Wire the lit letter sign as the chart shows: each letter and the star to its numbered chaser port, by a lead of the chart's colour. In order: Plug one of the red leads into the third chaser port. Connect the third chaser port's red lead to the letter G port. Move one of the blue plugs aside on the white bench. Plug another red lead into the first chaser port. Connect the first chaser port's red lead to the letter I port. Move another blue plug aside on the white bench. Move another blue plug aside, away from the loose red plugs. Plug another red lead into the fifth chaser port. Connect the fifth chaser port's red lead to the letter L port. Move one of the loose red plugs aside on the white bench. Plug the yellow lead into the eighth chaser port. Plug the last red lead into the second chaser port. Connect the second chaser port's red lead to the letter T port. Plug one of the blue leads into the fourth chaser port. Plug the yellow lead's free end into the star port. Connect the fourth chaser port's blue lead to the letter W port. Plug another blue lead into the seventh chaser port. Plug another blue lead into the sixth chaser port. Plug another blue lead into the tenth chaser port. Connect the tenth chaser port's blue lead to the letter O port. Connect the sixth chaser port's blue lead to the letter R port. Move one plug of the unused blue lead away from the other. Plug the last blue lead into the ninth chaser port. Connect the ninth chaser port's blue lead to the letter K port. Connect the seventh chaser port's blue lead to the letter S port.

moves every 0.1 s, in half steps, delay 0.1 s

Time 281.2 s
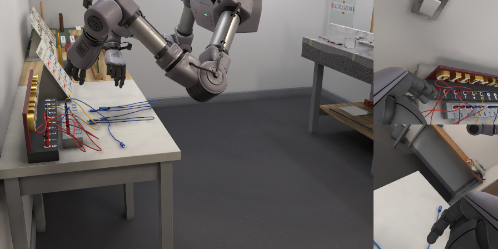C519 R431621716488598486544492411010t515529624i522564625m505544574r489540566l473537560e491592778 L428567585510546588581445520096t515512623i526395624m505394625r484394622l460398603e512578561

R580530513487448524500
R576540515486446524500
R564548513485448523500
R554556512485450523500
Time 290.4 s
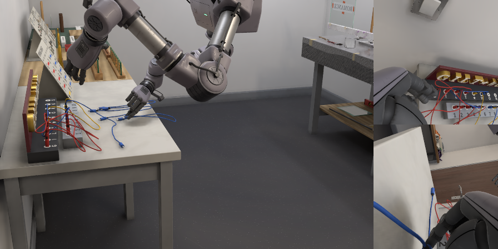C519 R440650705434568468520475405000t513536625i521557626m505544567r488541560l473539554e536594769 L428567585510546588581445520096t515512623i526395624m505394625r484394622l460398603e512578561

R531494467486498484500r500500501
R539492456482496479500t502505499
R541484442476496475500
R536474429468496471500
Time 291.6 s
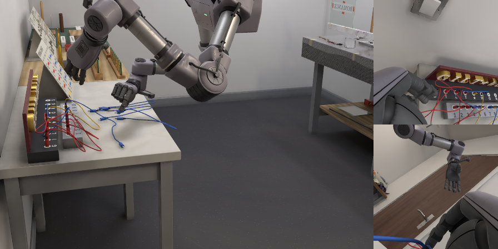C519 R435631667468563429505426433000t512535625i521557626m505544567r488541560l473539555e525606742 L428567585510546588581445520096t515512623i526395624m505394625r484394622l460398603e512578561

R398464501504500494500
R397470516511502494500
R399476533516504492500
R401482543519508489500t502507498
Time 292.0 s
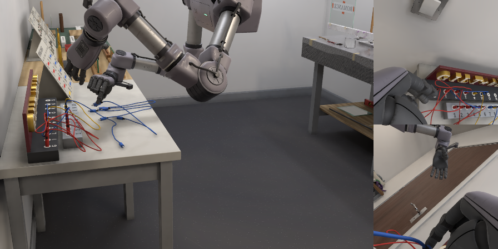C519 R413624668471567432502429430000t512535624i521557626m505544567r488541560l473539555e504608740 L428567585510546588581445520096t515512623i526395624m505394625r484394622l460398603e512578561

R408490551520510480500i500493498r500500499
R414496555521510469500t502508498m500500499l500501499
R429504552520512456500i500491497m500501498r500501498
R447512541517514447500t502508498r500501498l500501498
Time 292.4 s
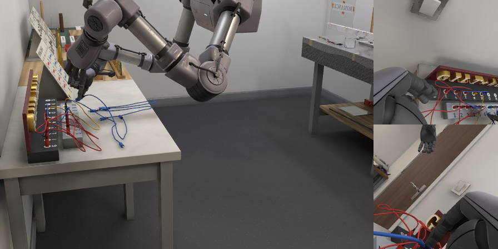C519 R395623679481580444485441421000t512536624i521557626m505544567r488541560l473539554e485604744 L428567585509546588581445520096t515512623i526395624m505394625r484394622l460398603e512578561

R456516536516516445500m500500498
R452512539516520445500m500500499
R448508543517524447500
R448510543515528448500
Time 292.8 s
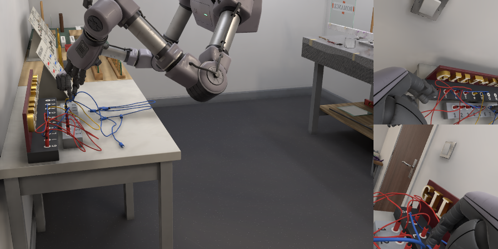C519 R386626688509588453455462419000t512536624i521557626m505544565r488542558l472540552e471599743 L428567585509546588581445520096t515512623i526395624m505394625r484394622l460398603e512578561

R455518534515532448500
R468528522514532450500
R483538511510530452500
R491542505509528456500
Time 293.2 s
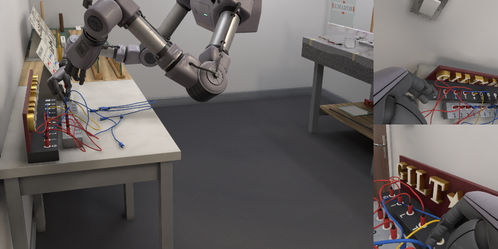C519 R378630694533584457429491430000t512536624i521557626m505544565r488542558l472540552e460594740 L428567585510546588581445520096t515512623i526395624m505394625r484394622l460398603e512578561

R496538501510524462500
R498534501508520469500
R496526501506518476500
R497520503506514481500t504507498i499492497
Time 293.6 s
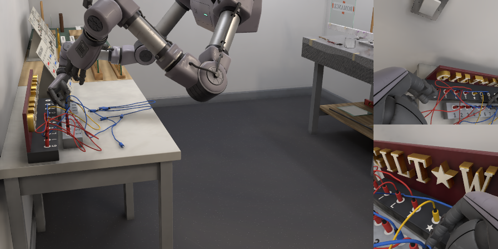C519 R378637695546577455420513441000t512536624i521557626m505544565r488542558l472540552e455591736 L428567585510546588581445520096t515512623i526395624m505394625r484394622l460398603e512578561

R497512503504508488500t504505499i500494498m500500501r500500501l500500501
Rm500500502r500499501l500499501
R500502500502502499500r500499502l500499502
Rm500499502
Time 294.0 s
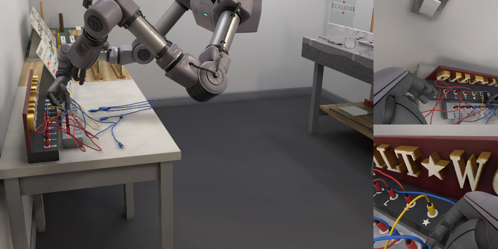C519 R377640695550573453418523447001t514535625i521557626m505544566r488542559l472539553e453590735 L428567585510546588581445520096t515512623i526395624m505394625r484394622l460398603e512578561

hold
hold
hold
hold
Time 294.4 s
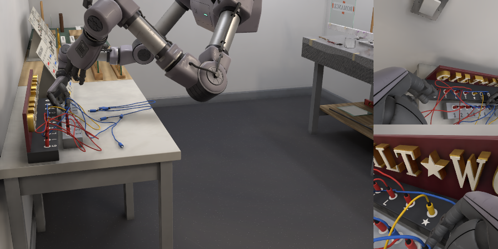C519 R378640695550573454418523448000t514535625i521557626m505543568r488541560l473539554e453590734 L428567585510546588581445520096t515512623i526395624m505394625r484394622l460398603e512578561

R501504502494498502500t502508498i499492497
R500510504489498504500t502509498i499491497m500501499r500500499l500500499
R500512504m500501498r500501498
R499510503l500501498
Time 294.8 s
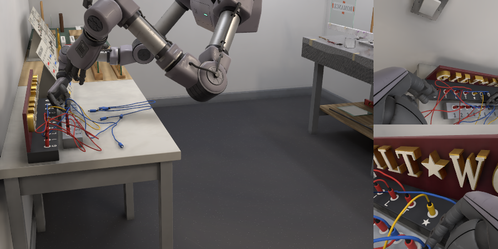C519 R377641695549572451418520446000t514535625i521557626m505544567r488541560l473539554e453590735 L428567585510546588581445520096t515512623i526395624m505394625r484394622l460398603e512578561

R500508500i499491497m500500498
R500508500t502511497i499489496r500500499
R501510502t502513496i499487495m500500498r500500498l500500499
R501510502t502515495i499486494r500501498
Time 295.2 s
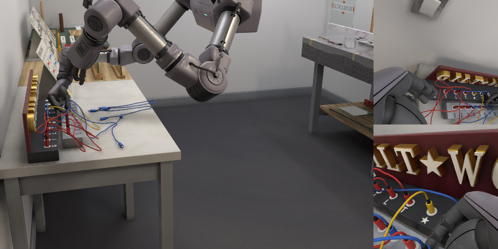C519 R377643696549572450418519446000t514535625i521556626m505544565r488542558l472540552e453589736 L428567585510546588581445520096t515512623i526395624m505394625r484394622l460398603e512578561

R503510501t503516495i499485494
R505512502499500498500t503518494i499484493m500501499l500501499
Ri499483493
hold
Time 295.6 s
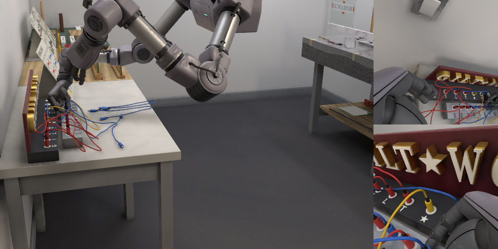C519 R377643696549572450418519447000t514535625i521555626m505545563r488543556l472540551e453589736 L428567585510546588581445520096t515512623i526395624m505394625r484394622l460398603e512578561

R504508500
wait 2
R504506500t502514495i499489495m500499502r500499502l500499502
R503504501t501504498i500498498m500498507r500499505l501498505
R500498500t501498500i500505500m500499507r500498508l500499506
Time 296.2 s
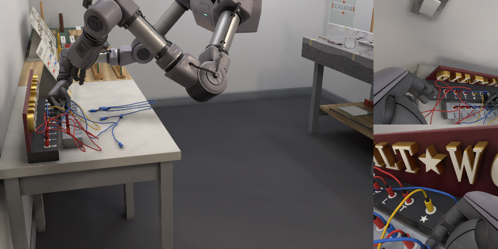C519 R377644696549572450418519447000t514535625i521555626m505545563r488543556l472540551e453589736 L428567585510546588581445520096t515512623i526395624m505394625r484394622l460398603e512578561

R500488500t501497500i500505500m500499508r500498507l501498506
R501478497504500499500i500504500r500499505l500499504
R504474494510500498500m500500503
R504480494r500500501
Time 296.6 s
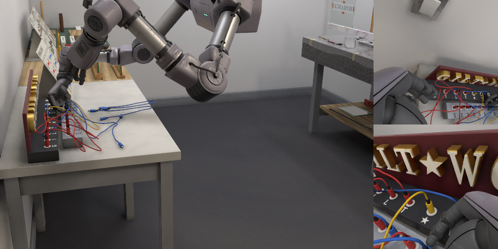C519 R378641696549572451418520447005t515532624i522561625m505543573r489540565l473538559e453590736 L428567585510546588581445520096t515512623i526395624m505394625r484394622l460398603e512578561

Ri500499500
Ri500499500
hold
hold
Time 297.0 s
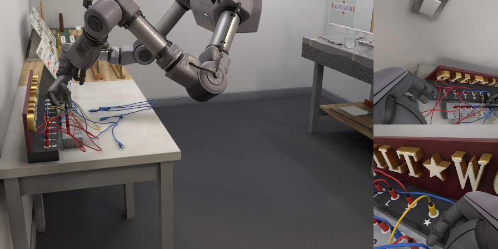C519 R378639695549573453418522448005t515532624i522561625m505543574r489540566l473538559e454590735 L428567585510546588581445520096t515512623i526395624m505394625r484394622l460398603e512578561

hold
Rt500504500i500497500
R499498498t500505500i500496500
Rt500503500i500497500
Rt501509497i499492497m500500499r500500499l500500499
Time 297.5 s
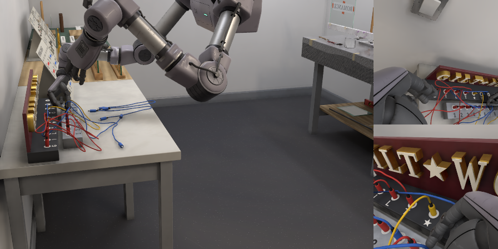C519 R378639695550573453418522447001t515535624i521558625m505543574r489540566l473538559e454590735 L428567585510546588581445520096t515512623i526395624m505394625r484394622l460398603e512578561

Rt502518493i499483492m500500497r500500497l500500497
R500502500t502523490i498479489m500500497
R503506501t503522491i498479490m500500497r500500497l500500498
R503512501t504523490i498478489m500500497r500500497l500500498
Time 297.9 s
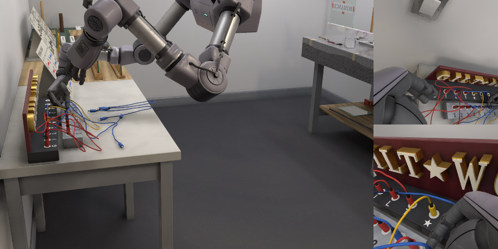C519 R378639695550573453418522447000t514540623i521553624m505543571r489540563l473538557e454590735 L428567585510546588581445520096t515512623i526395624m505394625r484394622l460398603e512578561

R507516502m500500497l500500498
R509520501t504521491i498481490m500500497r500500497l500500498
R511522502t504519493i499484492m500500497l500501498
R511524502t504517494i499486494m500500497r500501497l500501498
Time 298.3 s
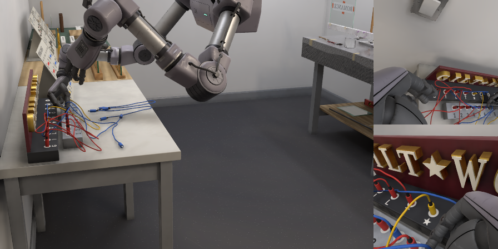C519 R378640695549573453418522447000t513539623i521552624m505543567r489540560l473538554e454591735 L428567585510546588581445520096t515512623i526395624m505394625r484394622l460398603e512578561

R511522500t504515495i499487495m500500497l500501498
R511526502501502497500t503514495i499489495m500501498r500501498l500501498
R514528503t503513496i499491496m500501498r500501498
R514530503t502511497i499493497m500501499l500501499
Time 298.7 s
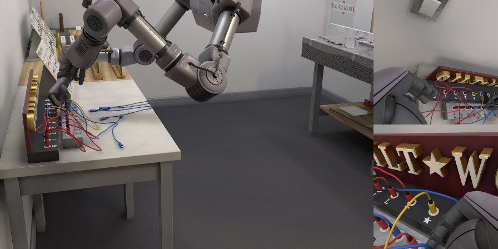C519 R378641695549573453418521448000t514538624i521552624m505544564r488542557l472539552e455591735 L428567585509546588581445520096t515512623i526395624m505394625r484394622l460398603e512578561

Rt502510497r500501499
Ri499494498
hold
hold
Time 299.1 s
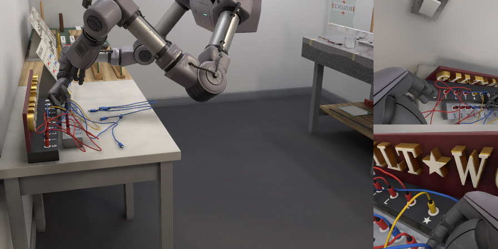C519 R378641695549573452418521448000t516537624i521551624m505545563r488543555l472540551e455591735 L427567585509546588581445520096t515512623i526395624m505394625r484394622l460398603e512578561

R508514504t500509497i499495498m500500501r500500501
R499500503502500499500t500502499i500502500m500499505r500498505l500499503
R489488510503498501500t500494500i501510501m500498508r500497507l501497506
R480476520503496508500t500491501i501512502m500500506r500499505l500499505
R478454521506492517500i501510501m500500506r500500506l500499505
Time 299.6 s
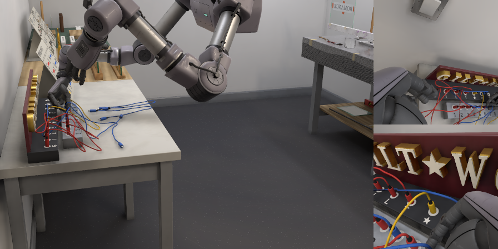C519 R378641695550573453418522447000t515536624i521556624m505543568r489541560l473538554e453590735 L428567585510546588581445520096t515512623i526395624m505394625r484394622l460398603e512578561

R488440515508488529500i501504500r500500504
R506440517513484540500t500499500m500500503
R519446527513478548500l500500501
R530458540515476552500
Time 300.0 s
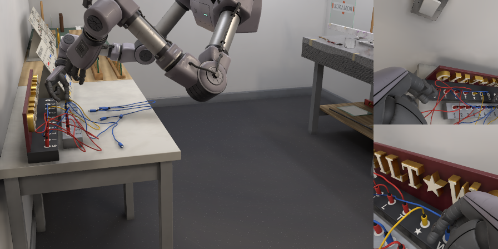C519 R375630700537585462419509442010t515529625i522565625m505543574r489540566l473538559e456592739 L428567585510546588581445520096t515512623i526395624m505394625r484394622l460398603e512578561

R535470555516476554500
R542486563515476552500
R545492571516474554500
R546498573517474551500
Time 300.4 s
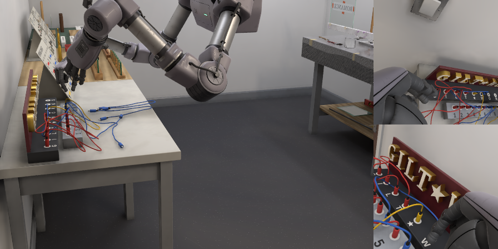C519 R380623711507597477431488429010t515529625i522565625m505544574r489540566l473538560e470597752 L428567585510546588581445520096t515512623i526395624m505394625r484394622l460398603e512578561

R548504572515476552500
R547514570515476552500
R546526568516476554500
R540542562516476554500
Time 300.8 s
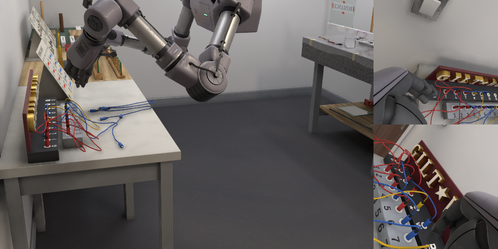C519 R389623726473595487452475416010t515529625i522565625m505544574r489540566l473538560e489593776 L428567585510546588581445520096t515512623i526395624m505394625r484394622l460398603e512578561

R535556555514476550500
R529566543512480545500
R521572533512482538500
R513570519509486531500
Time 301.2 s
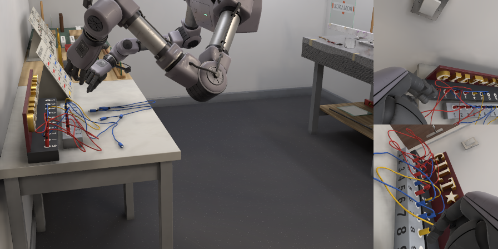C519 R395632737445583489475472407010t515529625i522565625m505544574r489540566l473538560e502583790 L428567585510546588581445520096t515512623i526395624m505394625r484394622l460398603e512578561

R509564512506490523500
R504552505506492517500
R503540501504494511500
R500522500502496506500
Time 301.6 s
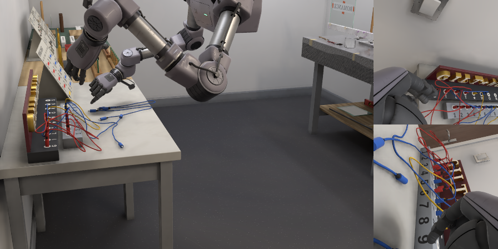C519 R397646740429570489490474404010t515529625i522565625m505544574r489540566l473538560e504586788 L428567585510546588581445520096t515512623i526395624m505394625r484394622l460398603e512578561

R501510502
hold
hold
R500510500
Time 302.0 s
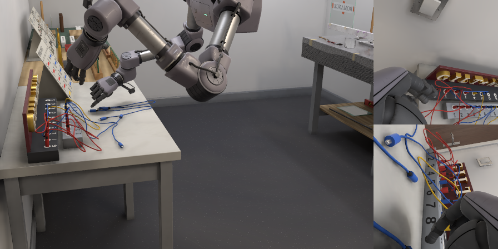C519 R397649740428568488492474404010t515529625i522565625m505544574r489540566l473538560e504587787 L428567585510546588581445520096t515512623i526395624m505394625r484394622l460398603e512578561

R502522499
R502528499
R501528497502498499500
R500522500
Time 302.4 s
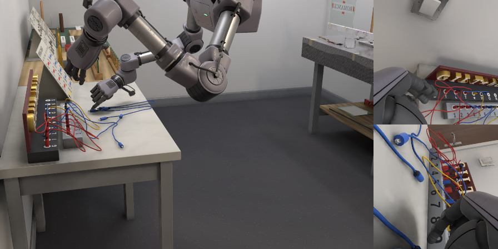C519 R397652740428568488492474404010t515529625i522565625m505544574r489540566l473538560e503589785 L428567585510546588581445520096t515512623i526395624m505394625r484394622l460398603e512578561

R502518499
R502514499
Rt503497501
Rt505496501
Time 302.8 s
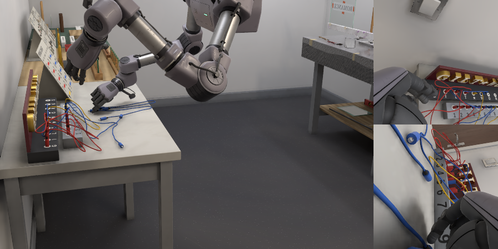C519 R397656740428568488493476403008t511532624i522565625m505544574r489540566l473538560e503590783 L428567586510546588581445520096t515512623i526395624m505394625r484394622l460398603e512578561

Rt506495501
R499508498497500499500t505498501
Rt505502501i500497500
Rt504502501
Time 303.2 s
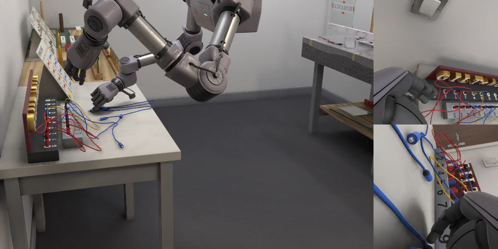C519 R397656740428568488493476403008t511531623i522565625m505544574r489540566l473538560e503590783 L428567586510546588581445520096t515512623i526395624m505394625r484394622l460398603e512578561

Rt504503501i500497500
Rt504503501i500496500
Rt504504500i499496500
R500506500t504506500i499495500
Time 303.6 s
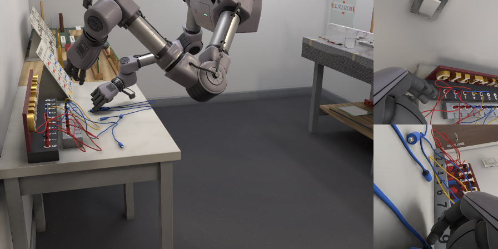C519 R397656740428568488493475403005t511533624i522562626m505544574r489540566l473538560e503590783 L428567586510546588581445520096t515512623i526395624m505394625r484394622l460398603e512578561

R500500500t504506500i500494500
R500490500t503505500i499494500
R500476500t502503499i499495498
R500466500t501507497i499492496m500500497r500500498l500500498
